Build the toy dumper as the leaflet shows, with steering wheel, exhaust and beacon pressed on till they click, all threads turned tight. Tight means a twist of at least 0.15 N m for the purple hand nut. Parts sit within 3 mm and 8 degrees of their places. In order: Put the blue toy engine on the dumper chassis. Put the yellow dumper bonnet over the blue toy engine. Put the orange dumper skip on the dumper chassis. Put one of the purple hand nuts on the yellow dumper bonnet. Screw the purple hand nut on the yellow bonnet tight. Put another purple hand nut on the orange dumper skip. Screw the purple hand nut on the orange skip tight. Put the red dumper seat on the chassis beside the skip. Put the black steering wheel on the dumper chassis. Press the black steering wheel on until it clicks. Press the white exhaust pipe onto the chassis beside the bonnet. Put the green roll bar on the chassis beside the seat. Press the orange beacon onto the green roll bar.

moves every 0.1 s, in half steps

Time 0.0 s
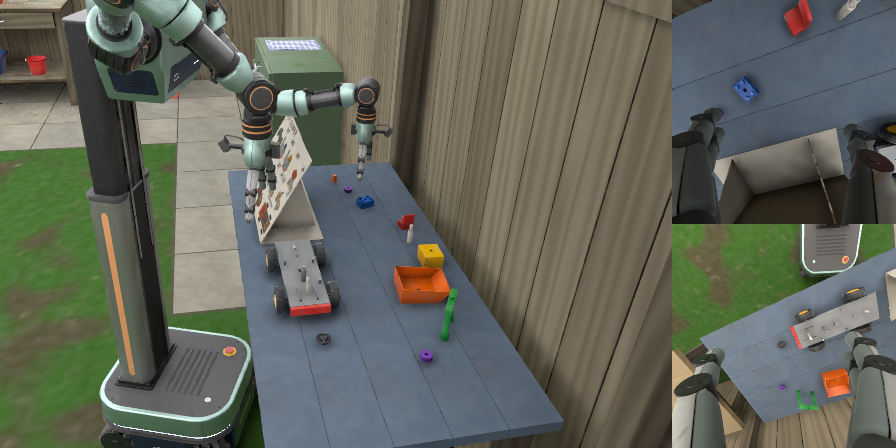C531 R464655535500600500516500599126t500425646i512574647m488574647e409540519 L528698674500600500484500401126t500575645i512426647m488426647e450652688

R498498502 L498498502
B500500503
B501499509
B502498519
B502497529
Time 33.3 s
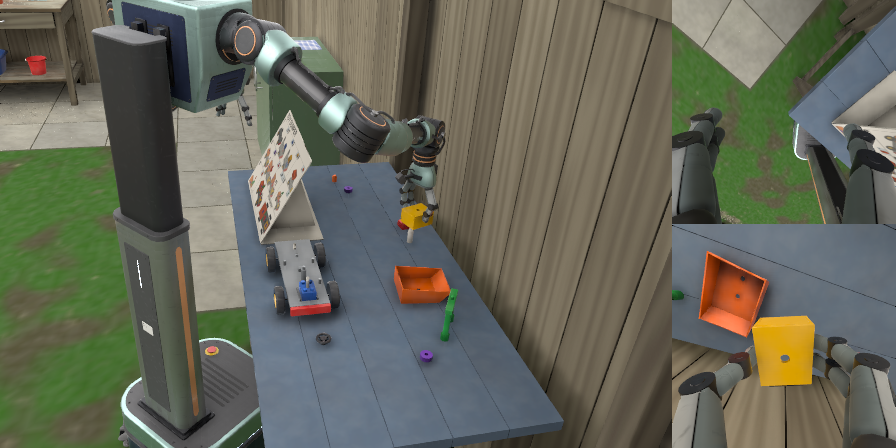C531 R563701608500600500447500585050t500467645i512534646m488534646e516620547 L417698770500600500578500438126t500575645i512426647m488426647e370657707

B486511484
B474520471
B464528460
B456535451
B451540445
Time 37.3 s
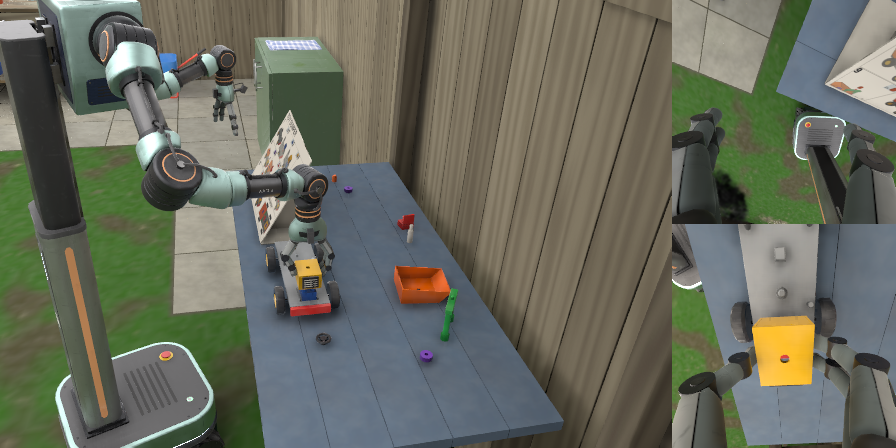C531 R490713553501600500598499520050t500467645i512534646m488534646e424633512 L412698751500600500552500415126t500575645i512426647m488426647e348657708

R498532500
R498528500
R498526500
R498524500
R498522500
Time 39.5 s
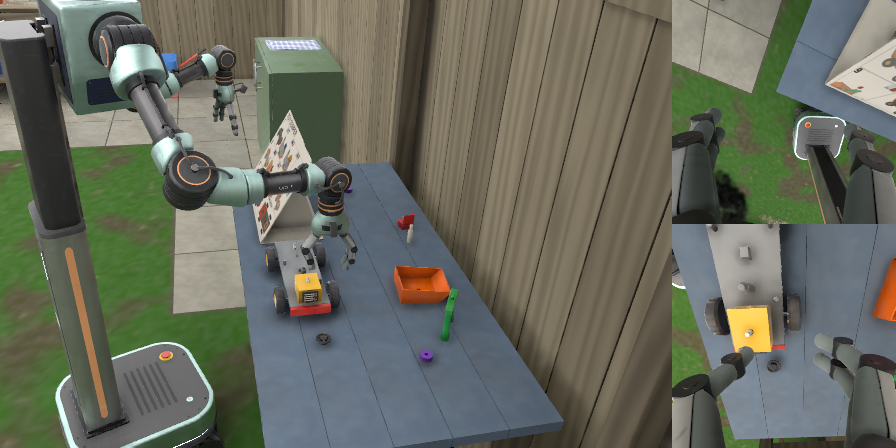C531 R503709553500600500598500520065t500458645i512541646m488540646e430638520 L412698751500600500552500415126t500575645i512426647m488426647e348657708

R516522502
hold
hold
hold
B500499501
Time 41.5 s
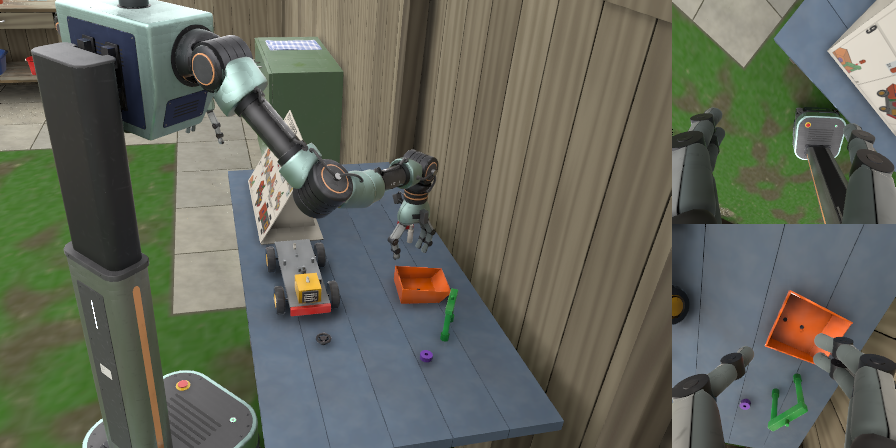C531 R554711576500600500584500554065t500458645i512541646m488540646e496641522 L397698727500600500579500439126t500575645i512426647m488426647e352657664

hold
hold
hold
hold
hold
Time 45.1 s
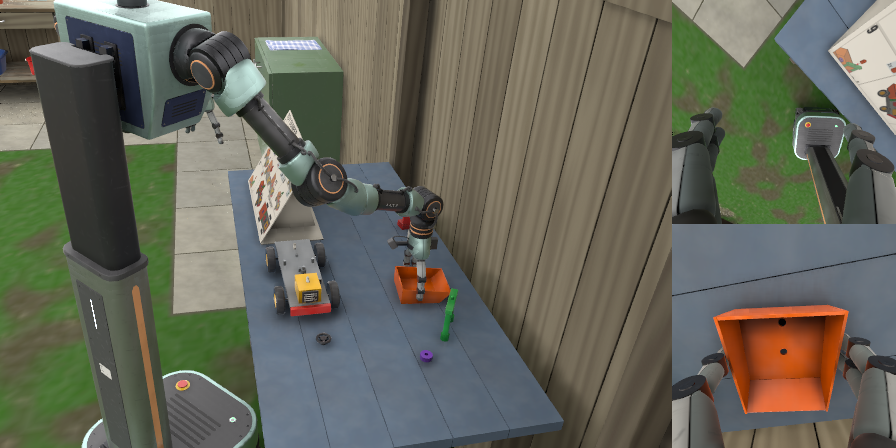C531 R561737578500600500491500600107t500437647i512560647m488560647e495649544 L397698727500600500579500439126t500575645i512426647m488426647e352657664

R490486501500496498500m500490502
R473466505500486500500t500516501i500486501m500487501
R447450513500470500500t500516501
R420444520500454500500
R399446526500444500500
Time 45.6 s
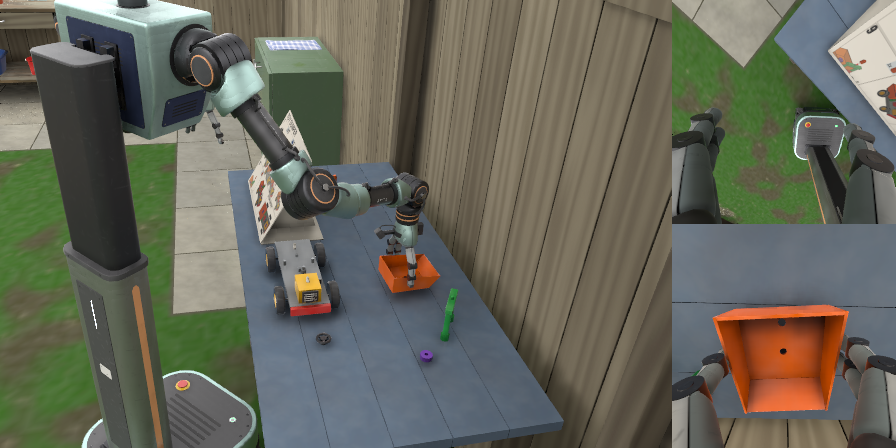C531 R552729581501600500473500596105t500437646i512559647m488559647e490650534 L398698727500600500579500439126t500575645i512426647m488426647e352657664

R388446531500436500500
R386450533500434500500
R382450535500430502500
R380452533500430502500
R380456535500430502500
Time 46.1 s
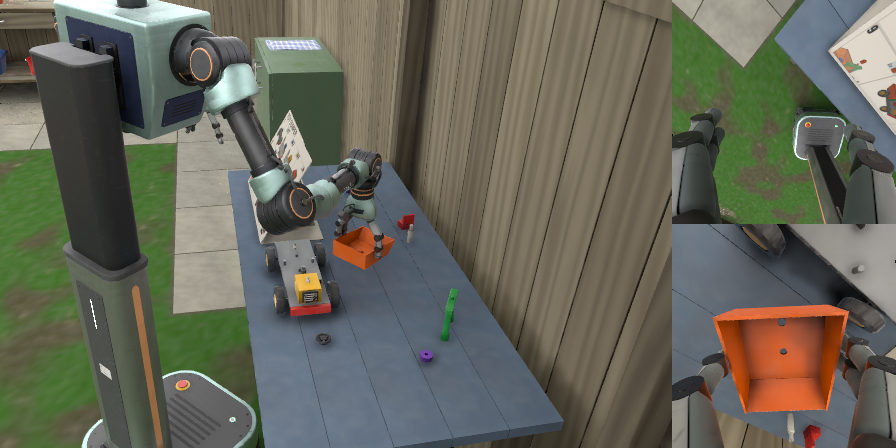C531 R520715590501600500420501560105t500437646i512559647m488559647e478654523 L397698727500600500579500439126t500575645i512426647m488426647e352657664

R378466534500430500500
R376476536500428500500
R376486534500428502500
R376496536500426502500
R390508532500434500500
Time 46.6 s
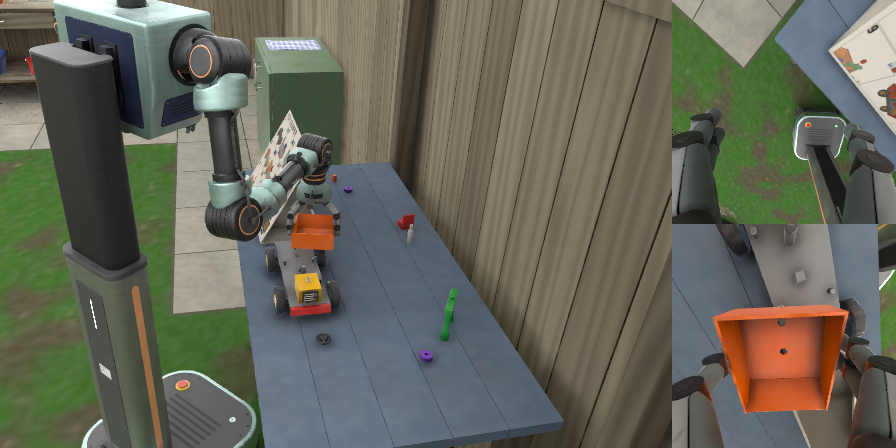C531 R489712599501600500400501501105t500437646i512559647m488559647e450665531 L397698727500600500579500439126t500575645i512426647m488426647e352657664

R411520524500448500500
R444522515500466500500
R475516506
hold
hold
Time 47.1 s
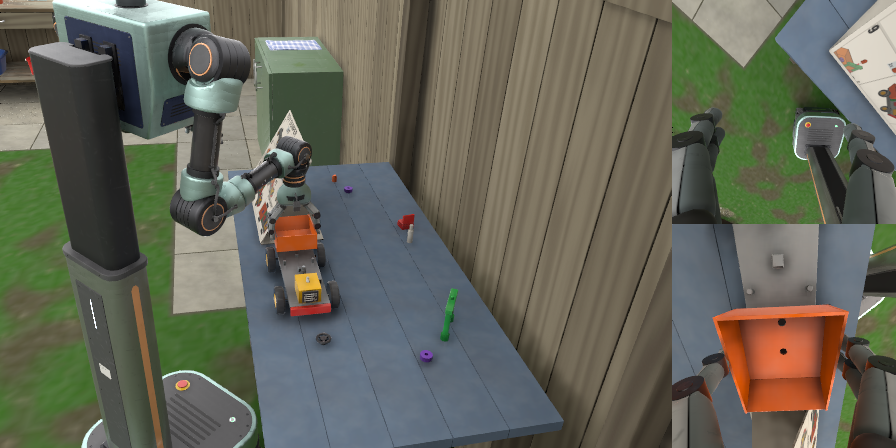C531 R479715602501600500402501480105t500437646i512560647m488559647e430666540 L397698728500600500579500439126t500575645i512426647m488426647e352657664

R502498496500500500500
R500502496
R500514496502498502500
R501524494502498504500
R502524496
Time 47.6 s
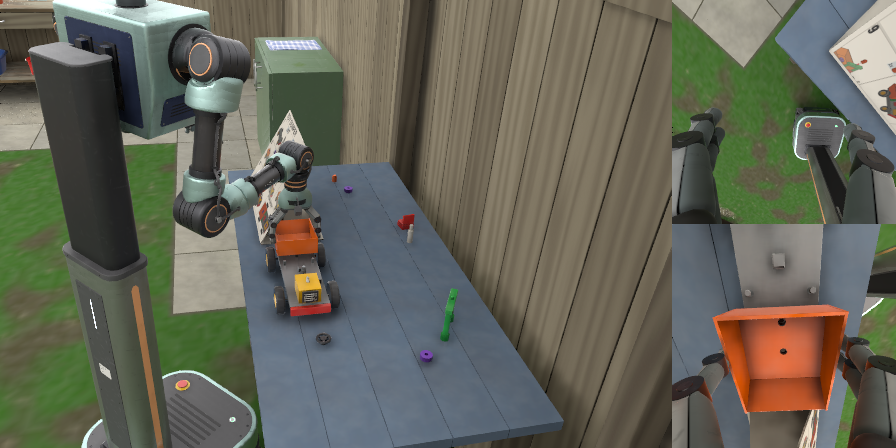C531 R479719601499600500402499479105t500437646i512559647m488559647e431666538 L397698728500600500579500439126t500575645i512426647m488426647e352657664

R502520498
R500520498
R498518498
R498512498
hold
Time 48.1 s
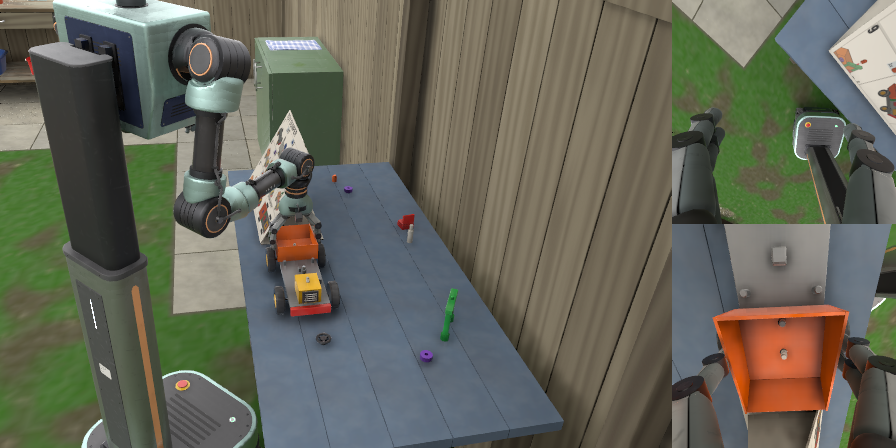C531 R480723601499600501402499479105t500437646i512560647m488560647e432666538 L397698727500600500579500439126t500575645i512426647m488426647e352657664

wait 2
Rt500510502i500492501m500492501
R498500498t500502500i500499500m500499500
R498498498t500499500i500501500m500501500
R500492498t500497500i500502500m500502500
R502470498t500497500i500503500m500503500
R508446497t500494500i500506500m500506500
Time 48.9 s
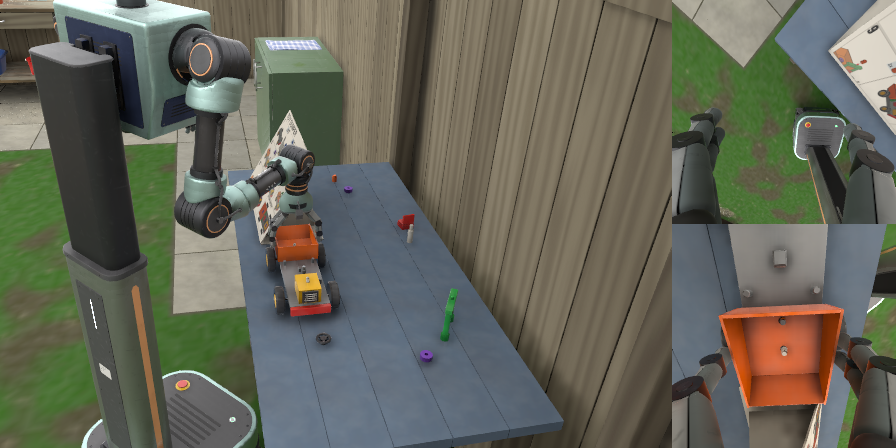C531 R480721601499600501402499479111t500434646i512562647m488562647e432666538 L397698728500600500579500439126t500575645i512426647m488426647e352657664

R533430493t500496500m500506500
R559430490498500498500i500504500
R571452489i500502500
R563480490
R537496492
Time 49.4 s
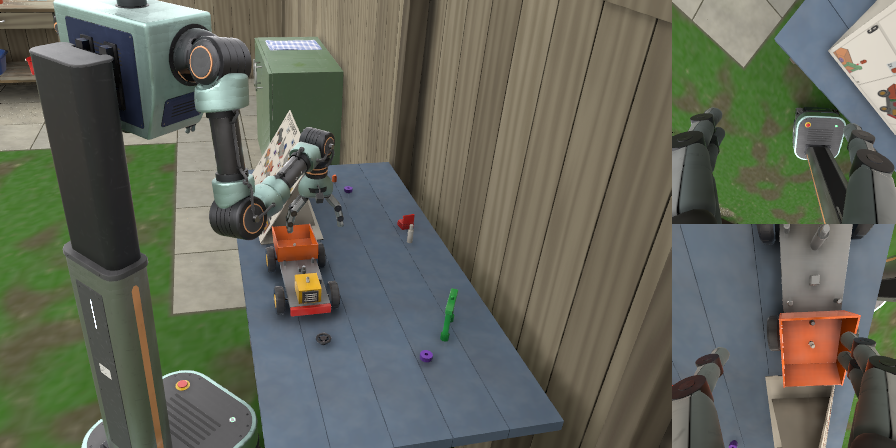C531 R494708600500600500402500479121t500430646i512569647m488568647e452665534 L398698727500600500579500439126t500575645i512426647m488426647e352657664

hold
R496498498
hold
B499499499
B493494492
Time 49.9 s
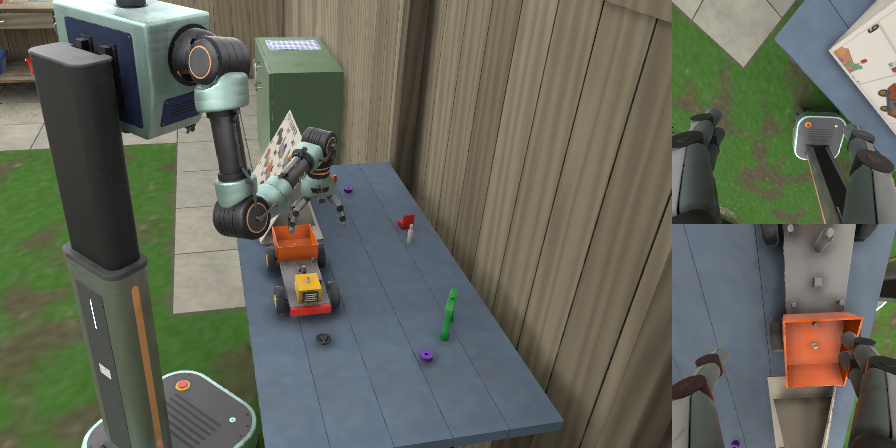C531 R494708599500600500402500480121t500430646i512569647m488568647e454665532 L397698727500600500579500439126t500575645i512426647m488426647e352657664

B482484478
B469473463
B460466454
B458464452
R501498492 B461467455
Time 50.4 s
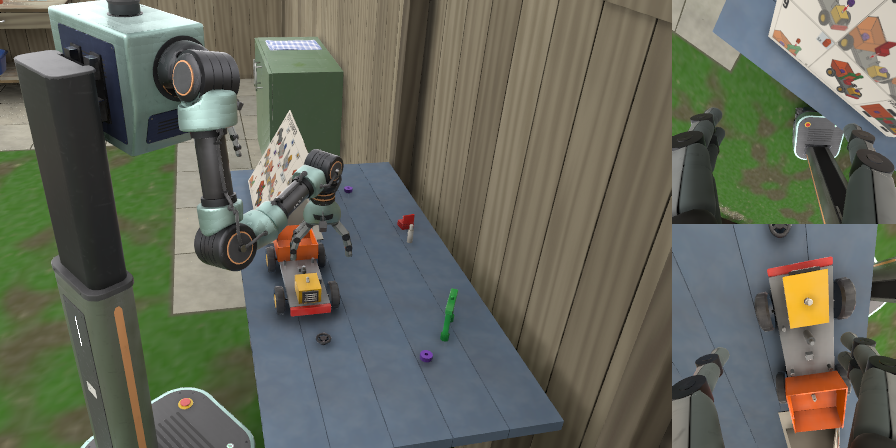C531 R498708560500600500400500493121t500430646i512569647m488568647e449664504 L419697700500600500570500429126t500575645i512426647m488426647e364658647

B471475465
B485487481
hold
hold
hold
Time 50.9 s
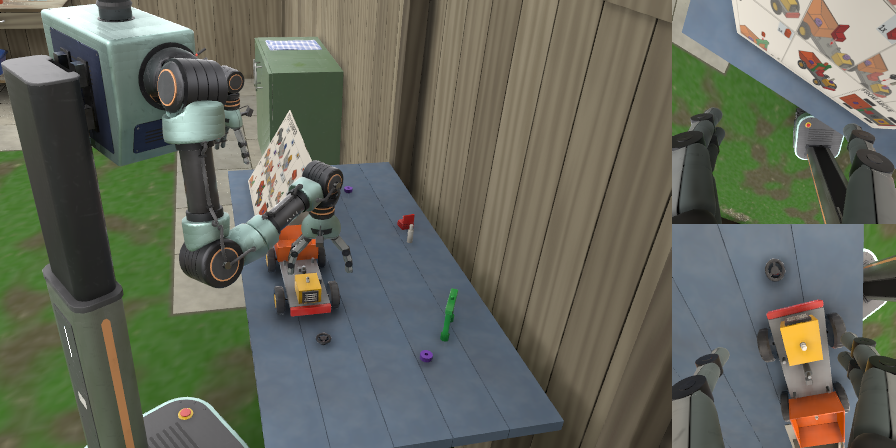C531 R497708550500600500400500498121t500430646i512569647m488568647e445665491 L426699694500600500567500425126t500575645i512426647m488426647e370657639

hold
hold
hold
hold
hold
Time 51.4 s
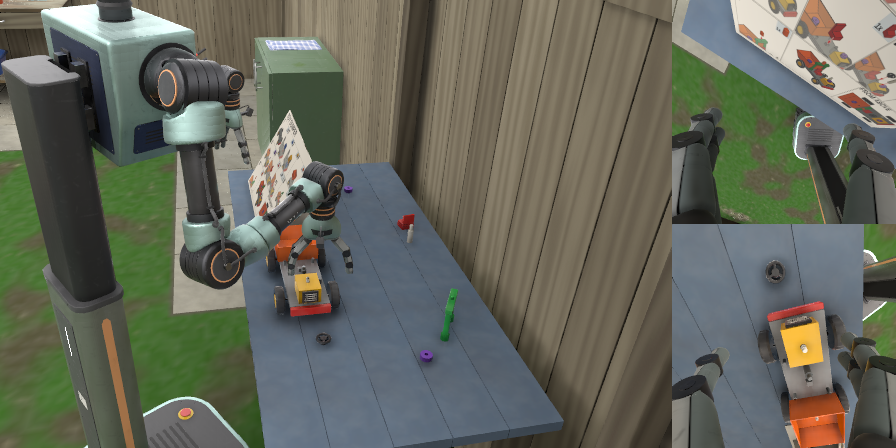C531 R497708548500600500400500498121t500430646i512569647m488568647e445665490 L426698692500600500566500425126t500575645i512426647m488426647e370657639

hold
hold
R522504484500502500500t500506500i500495500m500495500
R547510466500504500500t500513500i500488500m500488500
R575516451500506500500i500488500m500488500
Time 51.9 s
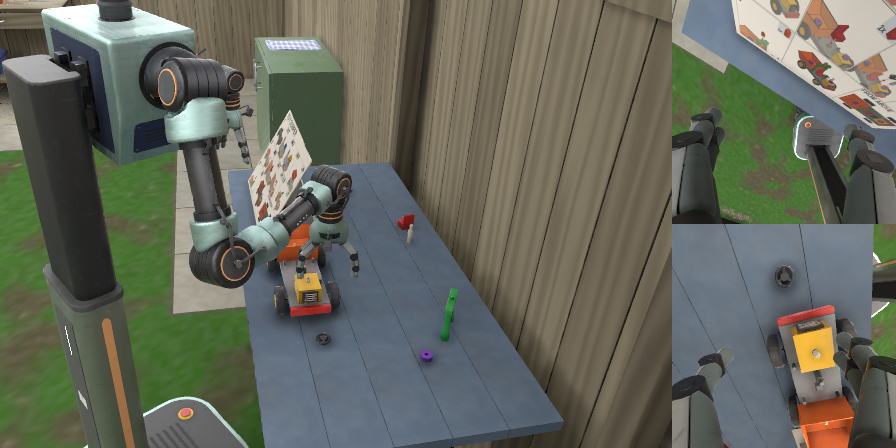C531 R504709545500600500400500500105t500439646i512561647m488561647e450663487 L426698692500600500566500425126t500575645i512426647m488426647e370657639

R594522443502508500500t500508500i500489500m500489500
R604524438502508500500t500505500i500489500m500488500
R606524438500508500500t500504500i500488500m500488500
R606522438500508498500t500505500i500488500m500488500
R606524438500508498500t500507500i500488500m500488500
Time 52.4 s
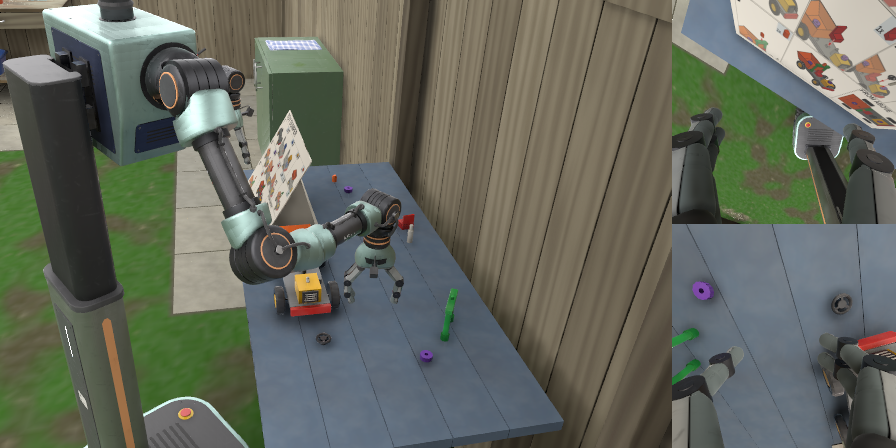C531 R530716529499600500400499507080t500447646i512544647m488544647e471652476 L426698692500600500566500425126t500575645i512426647m488426647e370657639

R605524436500508498500t500508500i500488500m500488500
R605524436500508498500t500509500i500488500m500488500
R600524439500508498500t500509500i500488500m500489500
R596526443500508498500t500509500i500495500m500495500
R573532457498506498500t500511500i500495500m500496500
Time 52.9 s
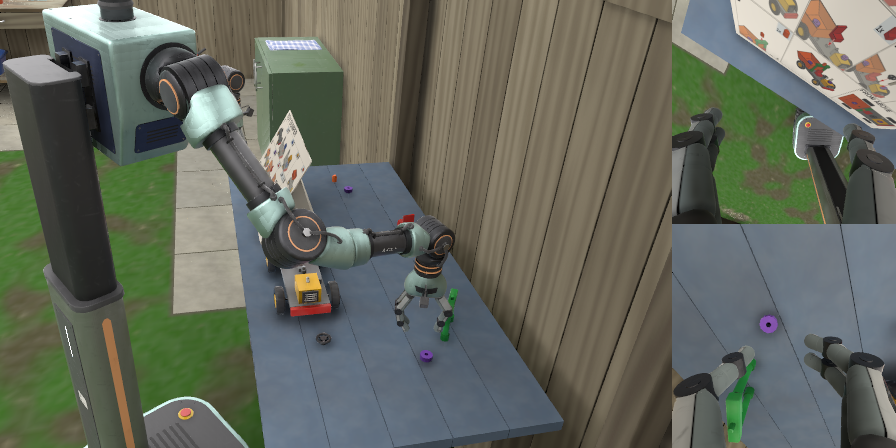C531 R557723514499600501401499514053t500460646i512530647m488530647e484646482 L426698692500600500566500425126t500575645i512426647m488426647e370657639

R547534470498504498500t500512500
R519522488t500502499i500497499m500497499
Rt500505499i500494499m500493499
Ri500498500m500499500
R496498500t500510498i500495499m500496499
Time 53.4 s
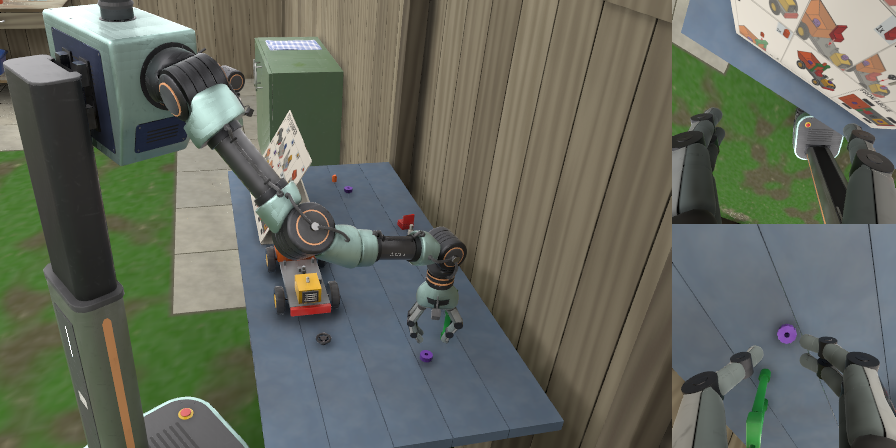C531 R561727511500600500401500515039t500469645i512525646m488525646e488646488 L426698692500600500566500425126t500575645i512426647m488426647e370657639

Rt500502500i500503500m500503500
R496502500t500501500
R496518502t500498501m500503501
R494536499
R496548500
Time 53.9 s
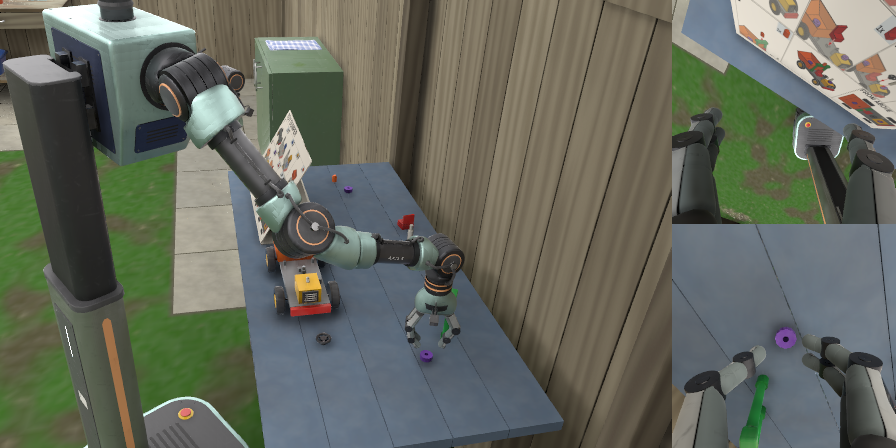C531 R561732511500600500401500515039t500471645i512527646m488528647e488647490 L426698692500600500567500425126t500575645i512426647m488426647e370657639

R496550498
R496542500
R498530500
R498514500
hold
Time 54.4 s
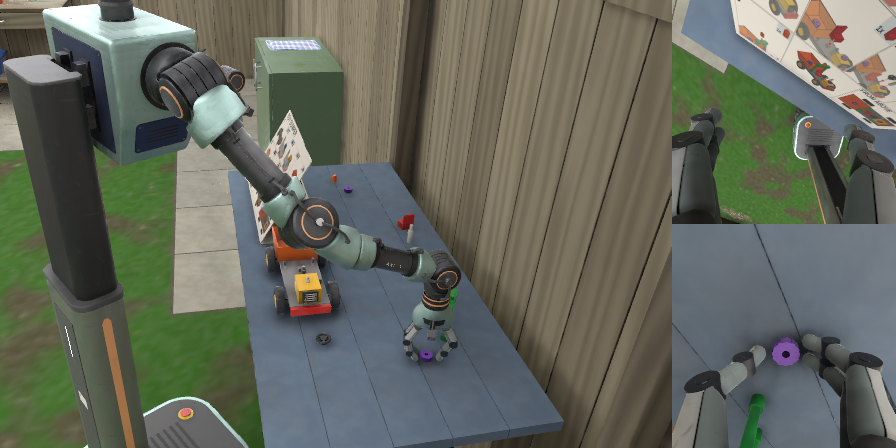C531 R560741511500600500401500515039t500471645i512528646m488528647e490647497 L426698692500600500566500425126t500575645i512426647m488426647e370657639

R498498500500500500500
hold
hold
Rt500504500i500497501m500496500
Rt500512500i500489501m500488500
